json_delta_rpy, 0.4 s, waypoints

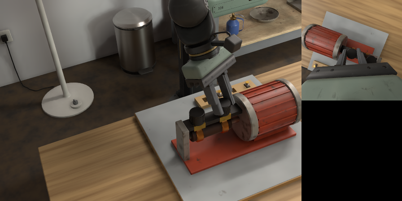R 722 -344 138, 37 18 -91, 43 -90 0, 31. Camera 1266 -675 706, -72 22 -65, 36 93 -8

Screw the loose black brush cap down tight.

{"arm": {"position": {"x": 0.3, "y": -1.1, "z": -1.0}, "rotation": {"roll": -0.2, "pitch": -0.1, "yaw": -48.8}, "grip": 0.22}}
